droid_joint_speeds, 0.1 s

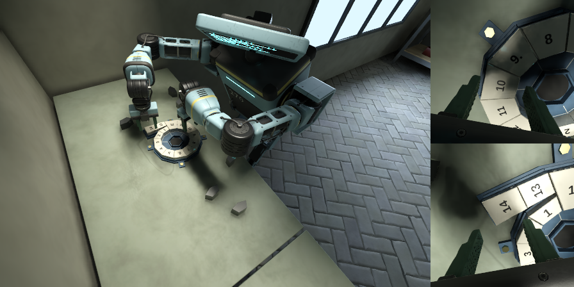R joints 122 41 -94 100 -87 87 -7, 522 -201 74, 1 0 -100, -91 41 0, 56. L joints 121 -3 -93 101 93 -86 18, 356 -99 63, 0 -1 -100, 100 8 0, 59. Torso joints 393. Base. Camera 746 449 768, -46 -43 -78, -75 65 8

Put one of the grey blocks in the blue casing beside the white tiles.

[0.04, -0.05, -0.16, 0.04, 0.03, -0.13, -0.10, 0.49, 0.00, 0.60, -0.03, 0.50, 0.00, 0.05, -0.88, 0.46, 0.023, 0.000, 0.000, 0.00]
